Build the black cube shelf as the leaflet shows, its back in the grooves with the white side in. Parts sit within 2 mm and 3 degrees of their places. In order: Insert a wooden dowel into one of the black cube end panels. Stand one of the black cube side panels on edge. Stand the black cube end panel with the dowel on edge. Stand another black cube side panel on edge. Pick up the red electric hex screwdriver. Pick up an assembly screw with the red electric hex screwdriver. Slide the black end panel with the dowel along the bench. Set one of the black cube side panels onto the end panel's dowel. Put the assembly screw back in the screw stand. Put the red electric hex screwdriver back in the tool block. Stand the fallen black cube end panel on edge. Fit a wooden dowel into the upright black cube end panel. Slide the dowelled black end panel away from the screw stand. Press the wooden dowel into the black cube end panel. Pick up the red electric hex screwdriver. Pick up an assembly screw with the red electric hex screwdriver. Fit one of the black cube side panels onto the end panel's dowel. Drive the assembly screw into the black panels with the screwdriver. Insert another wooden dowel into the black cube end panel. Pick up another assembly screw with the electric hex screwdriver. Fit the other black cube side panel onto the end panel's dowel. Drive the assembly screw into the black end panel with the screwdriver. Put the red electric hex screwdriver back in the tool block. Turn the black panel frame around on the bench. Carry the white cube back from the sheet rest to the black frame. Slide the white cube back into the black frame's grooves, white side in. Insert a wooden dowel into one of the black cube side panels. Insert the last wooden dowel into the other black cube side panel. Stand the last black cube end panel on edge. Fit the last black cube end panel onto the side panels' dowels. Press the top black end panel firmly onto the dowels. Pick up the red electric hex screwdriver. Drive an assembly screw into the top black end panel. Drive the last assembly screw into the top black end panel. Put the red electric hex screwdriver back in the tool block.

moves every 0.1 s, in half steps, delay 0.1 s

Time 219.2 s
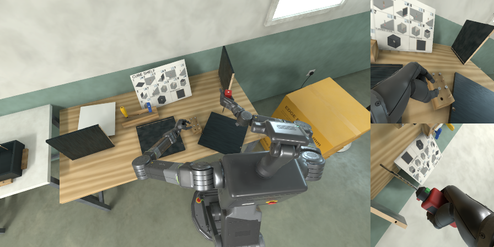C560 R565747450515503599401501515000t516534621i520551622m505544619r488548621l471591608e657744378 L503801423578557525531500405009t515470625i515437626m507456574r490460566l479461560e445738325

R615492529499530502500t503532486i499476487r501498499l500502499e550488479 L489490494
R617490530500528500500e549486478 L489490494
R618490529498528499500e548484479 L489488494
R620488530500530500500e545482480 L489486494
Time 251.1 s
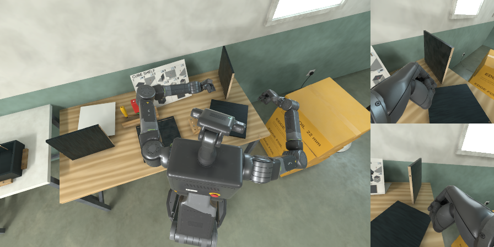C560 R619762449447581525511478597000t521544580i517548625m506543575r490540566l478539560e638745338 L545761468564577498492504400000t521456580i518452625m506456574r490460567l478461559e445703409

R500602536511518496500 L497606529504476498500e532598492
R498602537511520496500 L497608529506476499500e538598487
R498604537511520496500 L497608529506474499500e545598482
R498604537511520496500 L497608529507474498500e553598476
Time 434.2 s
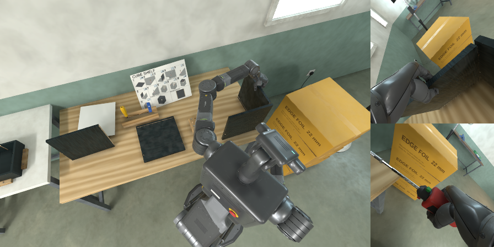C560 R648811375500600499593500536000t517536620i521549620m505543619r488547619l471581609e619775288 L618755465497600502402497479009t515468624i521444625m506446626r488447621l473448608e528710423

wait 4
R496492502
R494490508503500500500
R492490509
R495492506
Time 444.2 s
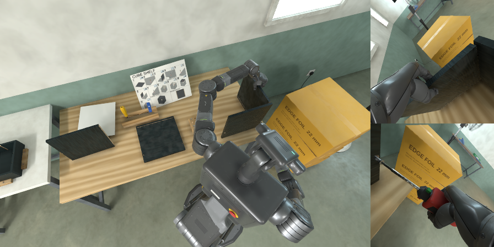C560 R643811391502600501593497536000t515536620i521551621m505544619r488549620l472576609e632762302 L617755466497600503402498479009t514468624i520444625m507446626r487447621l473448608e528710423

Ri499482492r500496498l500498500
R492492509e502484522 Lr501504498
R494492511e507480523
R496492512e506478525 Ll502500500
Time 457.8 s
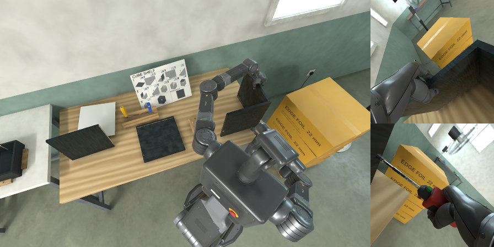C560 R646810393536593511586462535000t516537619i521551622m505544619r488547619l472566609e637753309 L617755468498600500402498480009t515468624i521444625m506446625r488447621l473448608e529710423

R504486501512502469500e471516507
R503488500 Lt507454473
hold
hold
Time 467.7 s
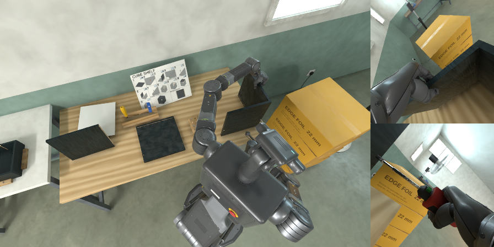C560 R650807395567572520566431528000t515537619i520551622m505544619r488547619l472566609e627760309 L618755470495600499402495480009t516469624i522445626m506446625r488447621l473448608e535709422

R498494499i499480490 L502512491
hold
R498494499 L500514490
R497494500503500503500i499482492l501498500
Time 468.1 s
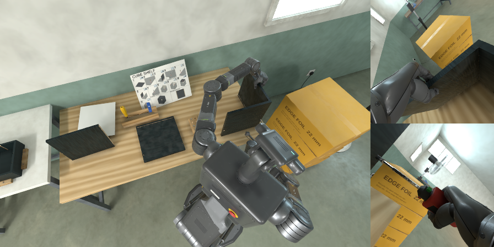C560 R650807395568571520566430527000t515537619i521551622m505544619r488547619l471566609e626760309 L618755470495600499402495479009t516469624i521445625m506446625r488448621l473448608e535710422

L498512490
R497494500 L498512490
Ri499480490 L496514489
Le494502501
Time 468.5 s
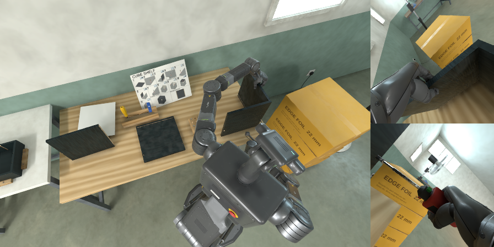C560 R650807395567571521566430527000t515537619i520552623m505544619r488547619l472566609e626760309 L618755469495600499402495480009t516469624i521445626m506446625r488448621l473448608e534710422

hold
Ri499482492
R497494500 Li498523488r500505498
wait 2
Ri499480490 L499512492
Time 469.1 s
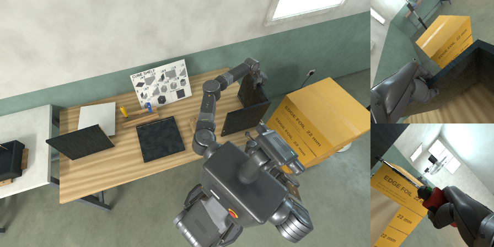C560 R649807395568571521566430527000t515537619i520551622m505544619r488547619l472566609e626760309 L618755469495600499402495480009t516469624i520445625m506446625r488448621l473448608e533709422

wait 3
Ri499482492
hold
L502512491500500500500
L499512492501500496500
L499512492501500493500
L499512492500500490500
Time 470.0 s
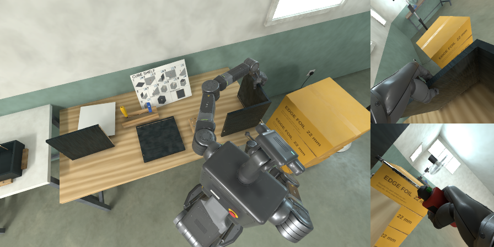C560 R649807395568571521566430527000t515537619i521552623m505544619r488547619l472566609e626760309 L617755469497600500402497480008t516469624i520445625m506446625r488448621l473448608e532709422

R497494500503500500500 L499512492503500490500
L499512492503500490500
L499512492502500491500r501506497
Li499524487l496500500
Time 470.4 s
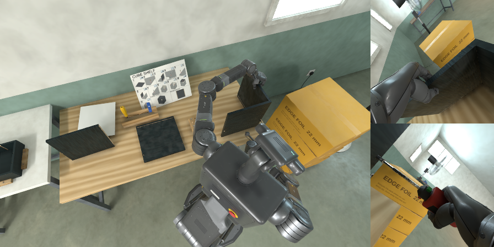C560 R649807395568570521565429527000t515537619i521552623m505544619r488547619l472565609e626760309 L617755469504600502402505480008t516468624i520444625m506446625r488448621l473448608e528711423

hold
Ll498501500
Ri499480490l502498500 Ll503502500
Ll500501501
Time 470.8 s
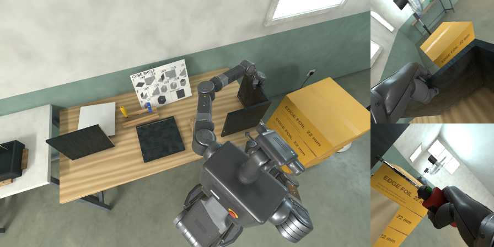C560 R649807395568570521565429527000t515537619i520552623m505544619r488547619l472565609e626760309 L617755469506600502402506480008t516468624i520444625m506446625r488447621l470448609e526712423

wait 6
R497494500 Lt508454473l501500500
Rl500499500
L502514491498498499500
R499494502503500500500 L502514491500498497500l502501499
R500494500504500498500
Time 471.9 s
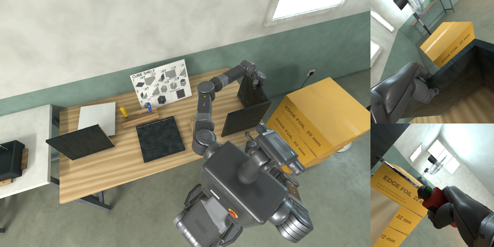C560 R649807395568570520565429527000t515537619i520551622m505544619r488547619l472565609e626760310 L617755469506600502402506480008t516468624i520444625m506446625r488447621l470448610e526712423

L501514493500500497500
R497494500504498498500 L501514493500500497500l501503499
R497492500 L499514492
R497492500504500498500
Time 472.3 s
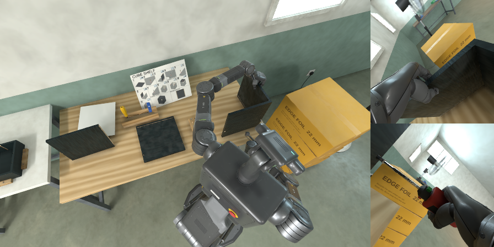C560 R650807395569569521564428526000t515537619i520551622m505544619r488547619l472566609e626760310 L617755469508600502402509480008t516468624i520444625m506446625r488447621l471448609e525712423

Lt507454473l502501500
hold
Ri499482492l501497500
hold
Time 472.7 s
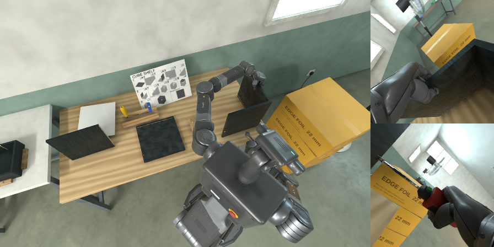C560 R650806395570569521564428526000t515537619i520551622m505544619r488547619l471566609e626760310 L617755469509600502402509480008t516468624i520444625m506446625r488447621l471448609e525713423

hold
R495494503503498500500
hold
L499514494500498500500
hold
Ll502502499
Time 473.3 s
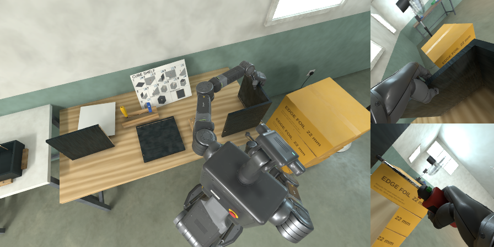C560 R650807395570569521564428526000t515537619i521552623m505544619r488547619l471565609e626760310 L618755469509600503402509480008t516468624i520444625m506446625r488447621l471448610e524713423

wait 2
R493492505
R491492508
R491492511
R490494512i498481491r500500501l502497500
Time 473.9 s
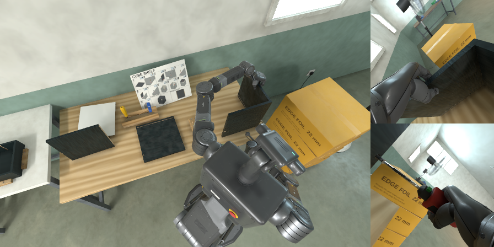C560 R650807395570569521564428526000t515537619i521552623m505544619r488547619l471565609e625760310 L617755469509600503403510480008t516468624i520444625m506446625r488447621l471448609e524713423

R492492514 L501516493
R492492514 Lt507455474l503503499
hold
L504516485
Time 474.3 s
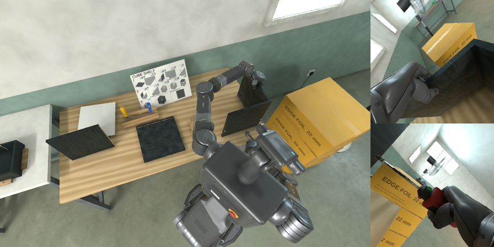C560 R650807396569569521564428526000t515537619i521551623m505544619r488548621l472564609e625760311 L617755470509600503403510479008t515468624i520444625m506446625r488447621l471448609e524713423

hold
hold
Li499526487m499514493r500505498l502502499
R491494505
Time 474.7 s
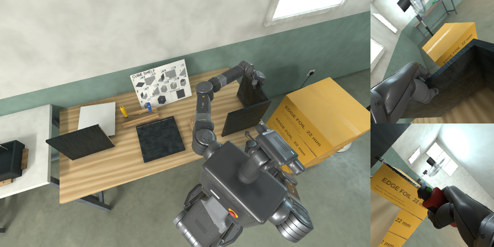C560 R650806397571567522562426526000t515537619i521551622m505544619r488548621l472564609e624760311 L617755470509600503403510479008t515468624i520444625m506446625r488447621l471448609e524713423

hold
hold
hold
Rt502529487i498482492r500498499
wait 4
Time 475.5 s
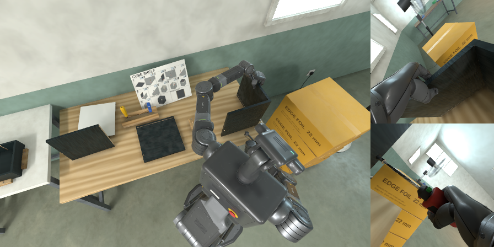C560 R650807397571567522562426526000t515537619i521552623m505544619r488548620l472564609e624760311 L617755470509600504403510479008t515468624i520444626m506445626r487447622l470448610e524713423

Ri498481491
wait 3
R495492506 L505518481498502499500
R495492509 L505518481498502496500
R496492512 L504518480498502496500
R493492515 L504520480498500496500
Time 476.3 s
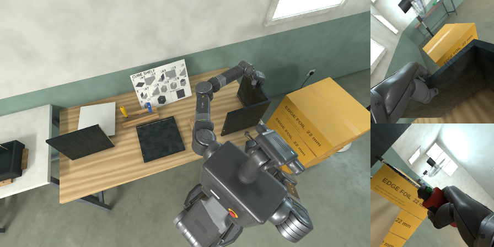C560 R650807397571567522562426526000t515537619i522551622m505544619r488547620l472564609e624760311 L617755470511599504403512480008t514468624i520444626m506445626r487447622l470448610e523713423

R493492518t505530485i498481491l501497499 L505520478498500496500
R492492519 L505520478498500496500
L506520477498502496500
R490490515
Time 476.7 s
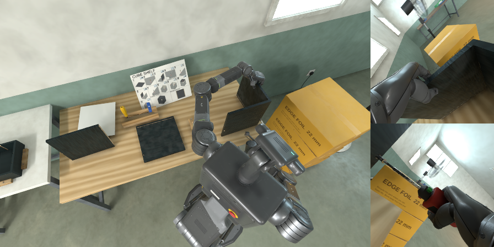C560 R651807398571566524561425526000t515538619i520551622m505544619r488548620l472563609e623760312 L616755470514599505403515479008t514467623i520443626m506445626r487446622l470447610e521714423

L509522479497502500500
hold
hold
hold
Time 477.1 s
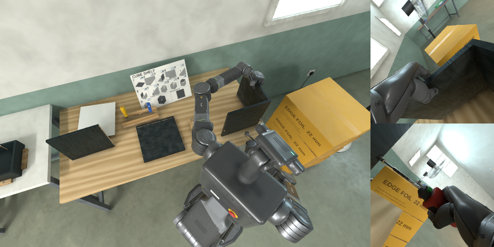C560 R651807398571566524560425526000t515537619i520551622m505544619r488547620l472562609e623760312 L616755470514599506403515479008t514467623i520443626m506445626r487446622l470447610e521714423

L509520476
hold
hold
hold
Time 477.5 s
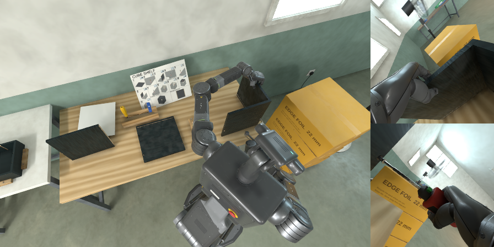C560 R651807399572566524560425526000t515537619i520551622m505544619r488547620l472562609e623760312 L616755470514599506403515479008t514467623i520443626m506445626r487446622l470447610e521714423

hold
hold
hold
hold
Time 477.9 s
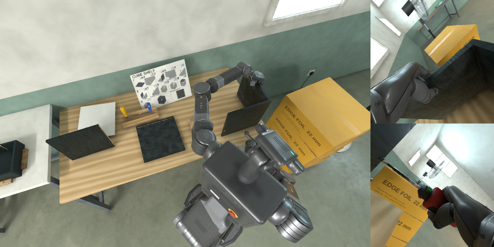C560 R650807399572566524560425526000t516537619i520551622m505544619r488547620l472562609e622759313 L616755470514599506403515479008t514467623i520443626m506445626r487446622l470447610e521714423

hold
hold
hold
hold
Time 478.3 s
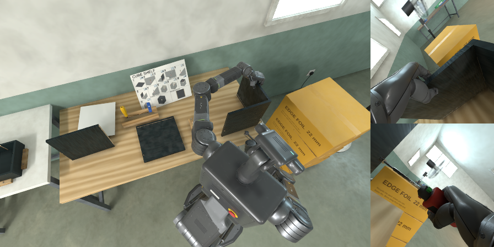C560 R650806399572565523560424526000t516538619i520551622m505544619r488547620l472562609e622759313 L616755470514599505403515479008t514467623i520443626m506445626r487446622l470447610e521714423

hold
hold
hold
hold
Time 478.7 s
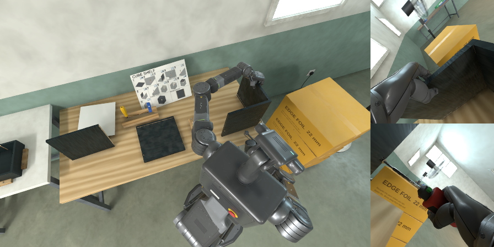C560 R650806399572565523560424526000t516538619i520551622m505544619r488547620l472562609e622759313 L616755470514599505403515479008t514467623i520443626m506445626r487446622l470447610e521714423

hold
hold
hold
hold
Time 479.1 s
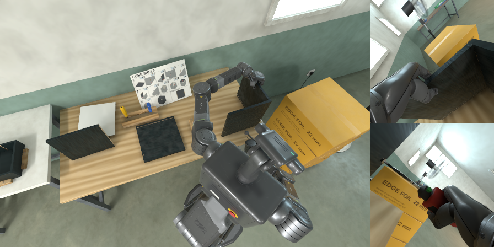C560 R650806399572565523560424526000t516538619i520551622m505544619r488547620l472562609e622759313 L617755470514599505403515479008t515467623i520443626m506445626r487446622l470447610e521714423

hold
hold
hold
hold
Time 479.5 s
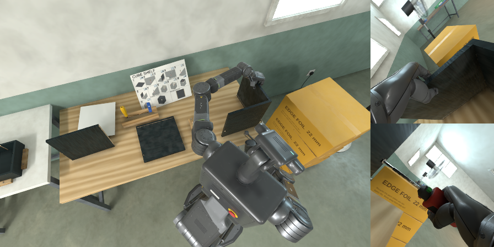C560 R650806399572565523560424526000t516538619i520551622m505544619r488547620l472562609e622759313 L617755470514599505403515479008t515467623i520443626m506445626r487446622l470447610e521714423

hold
hold
hold
hold
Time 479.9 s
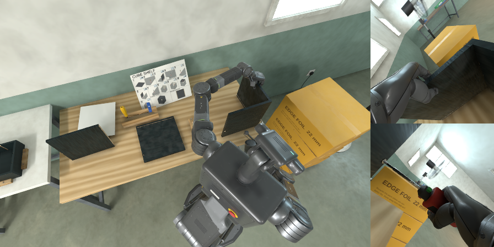C560 R650806399572565523560424526000t516538619i520551622m505544619r488547620l472562609e621759313 L617755470514599505403515479008t515467623i520443626m506445626r487446622l470447610e521714423

hold
hold
hold
hold
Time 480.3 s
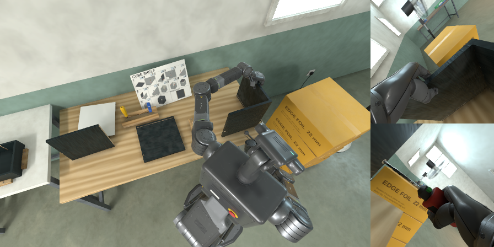C560 R650806399573565523560424526000t516538619i520551622m505544619r488547620l472562609e621759313 L617755469514599505403515479008t515467623i520443626m506445626r487446622l470447610e521714423

hold
hold
hold
hold
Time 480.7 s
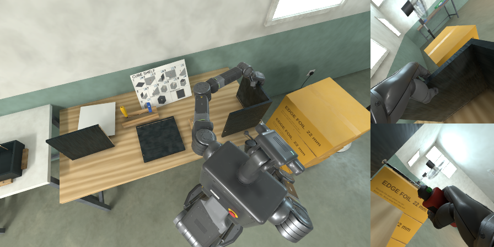C560 R650806399573564523559424526000t516538619i520551622m505544619r488547620l472562609e621759313 L617755469514599505403515480008t515467623i520443626m506445626r487446622l470447610e521714423

hold
hold
hold
hold
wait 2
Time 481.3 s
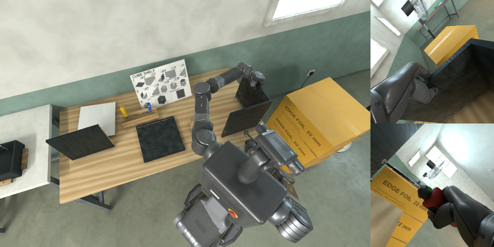C560 R650806399572565524560424526000t516538619i520551622m505544619r488547620l472562609e622759313 L617755469514599505403515479008t515467623i520443626m506444626r487446622l470447610e521714423

hold
hold
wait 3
R497494503 L504516485497502503500
R498494499 L506514487498502506500
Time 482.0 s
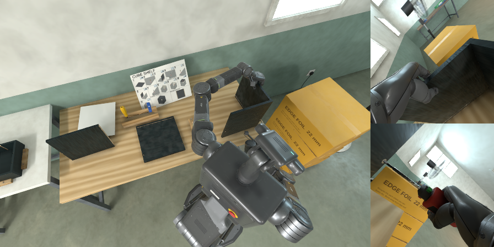C560 R650806399572566524560425527000t516538619i520551622m505544619r488547620l472562609e622759313 L617755469514599505403515479008t515466623i520442626m506444626r487446622l470447610e521714423

L506512487497500507500
R500494497 L504510488497500507500
R500492497502506504500 L502508488497500507500
R500492497503506500500 L502508488497500507500
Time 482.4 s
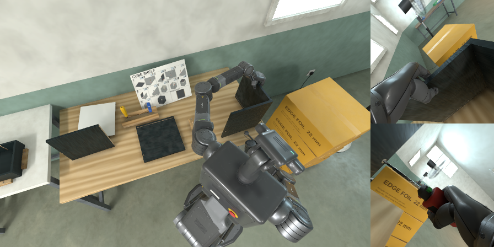C560 R650806399572566524560425527000t516538619i520551622m505544619r488547620l472562609e623760312 L617755469510599503403511479008t516466623i520442626m506444626r487446622l471447610e523713423

R500492497504504498500 L499508489497500507500
R501490498503504497500 L498506490498500509500
R501490498504504495500 L499506492498500509500
R500490497505504494500 L499506492498500509500
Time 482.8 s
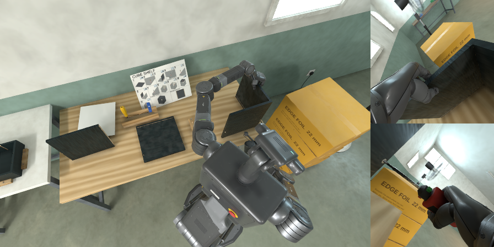C560 R650806398575562524556422526000t516538619i520551622m505544619r488547620l472563609e621760313 L616755468506600502402506480008t516467623i521443626m506445626r487447621l471448609e525712423

R500490497507504495500 L498506493497500507500t505455474r501506498l500501500
R498490499508502493500t503529486 L498504493497500507500
R500492497506502492500 L497504495498500509500
R498492496506502492500e475502506 L495504493498500509500t506455473l500499500
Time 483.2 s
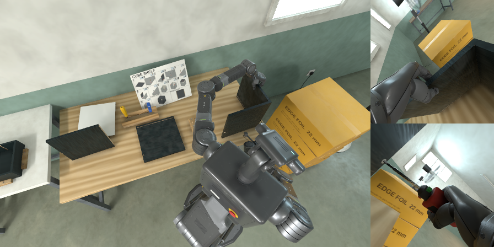C560 R651805398578557524552418524000t516538619i520551622m505544619r488547620l472563609e619760314 L616755468502600500402502480008t516467624i521443626m506445626r487448621l471449609e527711423

Re482502503 Ll502500500
hold
hold
hold
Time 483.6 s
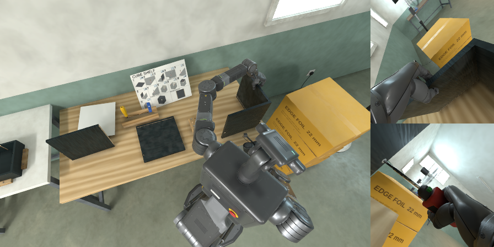C560 R651805398581552526547415523000t516538619i520551622m505544619r488547620l472563609e617760314 L616755468499600500402499480009t516468624i521443626m506445626r487448621l472449609e527710423

hold
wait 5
R500492497504504501500 L500502497499498504500
hold
R498494496504502501500 L500500497499500504500
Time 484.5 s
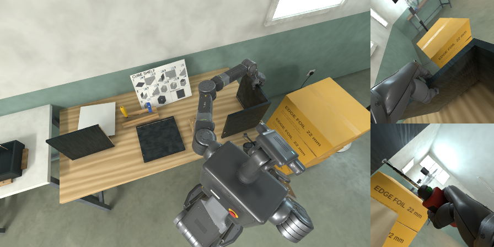C560 R650804398581552526547415523000t516538619i520551622m505544619r488547620l472563609e616760314 L615755468498600500402498480009t516468624i521444626m506445626r487448621l473449609e528710423

R499494494504502501500 L498500496499500504500
R500494490 Lt505454472m498513493l500501499
R501494486
R504494483503502503500
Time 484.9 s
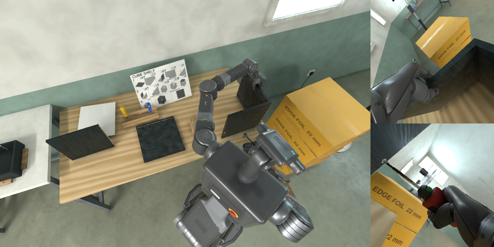C560 R650804398582550526546414522000t516538619i520551622m505544619r488547620l472563609e616761314 L616755467497600499402496480009t516468624i521444626m505445625r487448621l473450609e529710423

R504494483
R504498483
R504500485502502504500t501528487l500499500 L500498500
hold
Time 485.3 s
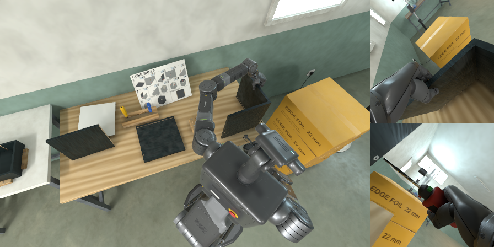C560 R651804395582550526546414521000t517538619i520551622m505544619r488547620l472562609e619762311 L615755467496600499402496480008t516468624i521444626m502446625r487448621l473450608e529710423

R501498496
Lt504454473
hold
hold
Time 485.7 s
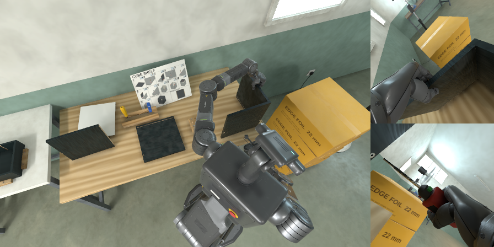C560 R651804394582551526547414520000t516538619i520551622m505544619r488547620l471562609e620762311 L615755468496600499402496480008t516468624i521444626m502446625r487448621l473450608e529710423

hold
hold
R501498498
hold
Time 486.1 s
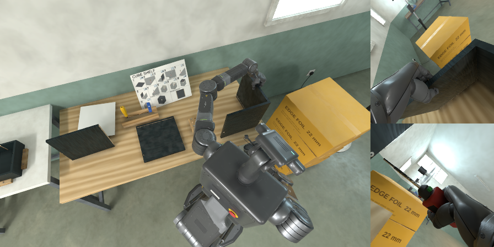C560 R651804394582551525547414520000t516538619i520551622m505544619r488547620l471562609e620762311 L615755468496600499402496480008t515468624i520444626m502446625r487448621l473450608e529710423

Rl502498500
Li499525487m503514493r501504498l499500500
hold
hold
hold
